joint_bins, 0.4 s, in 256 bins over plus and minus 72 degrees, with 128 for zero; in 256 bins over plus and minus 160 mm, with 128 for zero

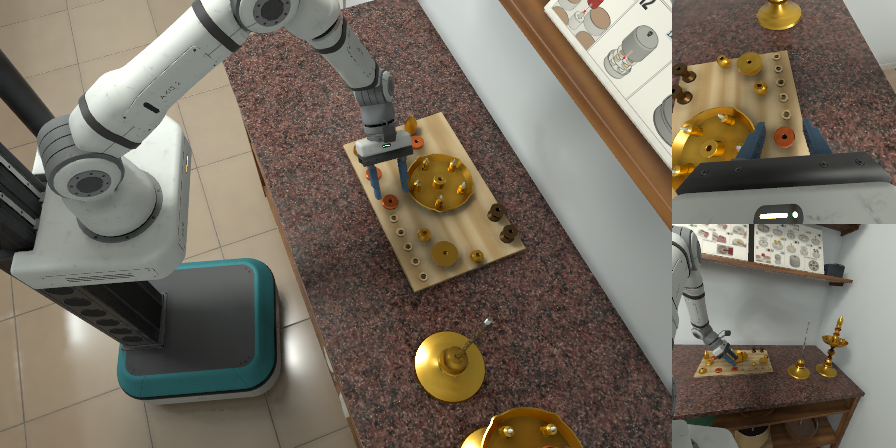R joints -21 55 98 -57 52 -35, 604 55 73, 14 -65 -74, -98 -21 1, 52. Torso joints 605. Base. Camera 456 -515 1060, 2 45 -89, 100 -8 -2

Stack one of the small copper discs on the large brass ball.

128 131 127 127 127 130 121 128 128 128 128
